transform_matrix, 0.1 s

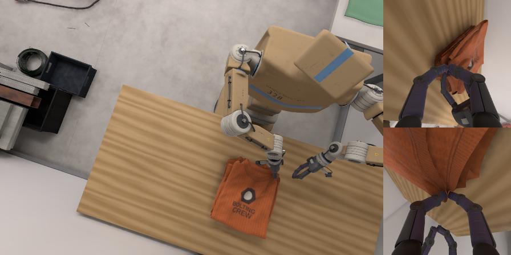R 444 102 79, 39 44 -81, -85 -15 -50, 0, tips 0 -8 145, 0 8 146. L 424 183 129, 65 -31 -70, 63 -29 72, 0, tips 0 10 146, 0 -5 145. Base. Camera 460 -356 1216, -10 -3 -99, -31 95 0
right matrix: 0.341 -0.854 0.392 0.444 -0.884 -0.149 0.444 0.102 -0.321 -0.498 -0.806 0.079; gripper: 0.000; thumb: 0.000 -0.008 0.145; index: 0.000 0.008 0.146
left matrix: 0.426 0.631 0.648 0.424 0.905 -0.294 -0.309 0.183 -0.004 0.718 -0.696 0.129; gripper: 0.000; thumb: 0.000 0.010 0.146; index: 0.000 -0.005 0.145
base: 0.000 0.000 0.000

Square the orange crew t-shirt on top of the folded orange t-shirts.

right matrix: 0.341 -0.854 0.392 0.445 -0.883 -0.149 0.444 0.102 -0.321 -0.498 -0.806 0.080; gripper: 0.036; thumb: 0.000 -0.029 0.146; index: 0.000 0.028 0.147
left matrix: 0.426 0.631 0.649 0.424 0.905 -0.294 -0.309 0.183 -0.004 0.718 -0.696 0.129; gripper: 0.045; thumb: 0.000 0.033 0.146; index: 0.000 -0.032 0.147
